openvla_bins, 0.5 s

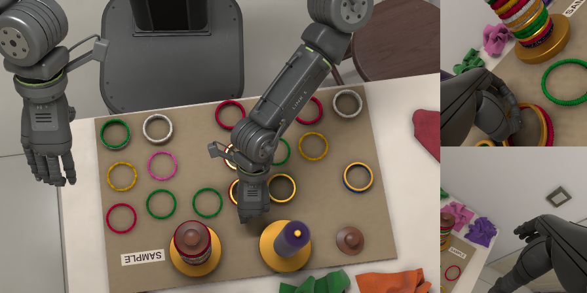R -213 -2 930, -1 25 97, 2 97 -25, 81, tips 13 -10 103, 18 89 104, 3 90 105, -11 90 102, -24 88 86. L 50 125 1367, -1 25 97, -1 -97 25, 0, tips 15 -32 90, 16 -45 91, 6 -37 54, -9 -34 49, -18 -34 44. Camera 1370, 1 -25 -97

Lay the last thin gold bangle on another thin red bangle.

128 128 128 128 128 128 255 128 128 128 128 128 128 128 128 128 128 128 128 128 128 128 128 128 128 127 129 128 0 128 128 128 128 127 129 128 128 128 128 128 128 128 128 128
